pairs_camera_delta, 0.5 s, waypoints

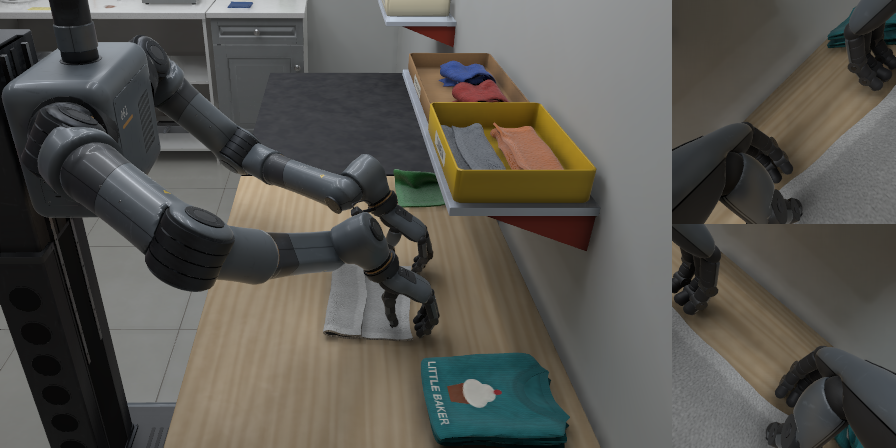R 134 184 1162, -5 86 51, 100 3 4, 28, tips 17 24 123, 26 69 124, 6 69 124, -15 69 121. L 150 89 1323, -3 86 51, -98 -13 16, 29, tips 17 -24 124, 26 -69 124, 6 -69 125, -15 -70 121. Base. Camera 782, 0 -86 -51

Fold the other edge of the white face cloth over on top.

R: position x=+1 y=+8 z=+5 rotation rx=+0.0 ry=+0.1 rz=-0.1 grip=-1 thumb thumb_x=+0 thumb_y=+0 thumb_z=+0 index index_x=+0 index_y=+0 index_z=+0 middle middle_x=+0 middle_y=+0 middle_z=+0 ring ring_x=+0 ring_y=+0 ring_z=+0 | L: position x=+1 y=+8 z=+5 rotation rx=+0.0 ry=+0.0 rz=-0.1 grip=+1 thumb thumb_x=+0 thumb_y=+0 thumb_z=+0 index index_x=+0 index_y=+0 index_z=+0 middle middle_x=+0 middle_y=+0 middle_z=+0 ring ring_x=+0 ring_y=+0 ring_z=+0 | base forward=+0 left=+0 turn_left=+0.0
